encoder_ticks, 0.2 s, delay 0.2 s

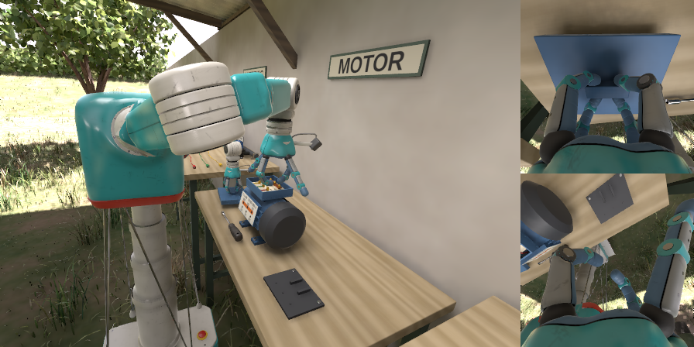R joints 62 97 -45 129 -72 93 32, 328 -372 1076, 0 0 -100, -95 -31 0, 19, tips 0 -16 112, 95 0 110, 0 16 112, -96 0 108. L joints 77 53 -102 114 -106 60 29, 377 214 815, 1 0 -100, 63 -78 1, 29, tips 0 22 122, 21 0 123, 0 -21 122, -20 0 122. Torso joints 468. Base. Camera 81 -885 1291, 35 88 -32, 93 -36 5
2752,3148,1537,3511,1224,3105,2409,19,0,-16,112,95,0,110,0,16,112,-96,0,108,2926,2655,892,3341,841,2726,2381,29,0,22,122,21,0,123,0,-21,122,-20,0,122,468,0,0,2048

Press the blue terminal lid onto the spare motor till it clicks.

2752,3149,1537,3511,1224,3105,2409,20,0,-16,112,97,0,109,0,16,112,-96,0,108,3058,2722,944,3423,989,2803,2365,15,0,10,116,-1,0,111,0,0,111,0,0,111,468,0,0,2048
